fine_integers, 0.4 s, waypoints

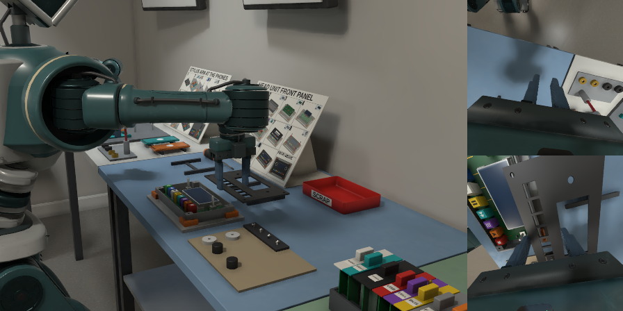R 461 -176 85, 0 0 -100, 98 -22 0, 61. L 401 353 130, -1 0 -100, 19 98 0, 23. Base. Camera -311 -1129 507, 61 75 -27, 78 -63 0
46080,-17611,8469,24514,19580,-12,6112,40140,35331,13026,-3027,-31210,28,2325,0,0,0

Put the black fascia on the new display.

41852,-8763,8432,24400,19787,49,5177,40126,35344,13017,-3028,-31213,37,2325,-12,-11,0
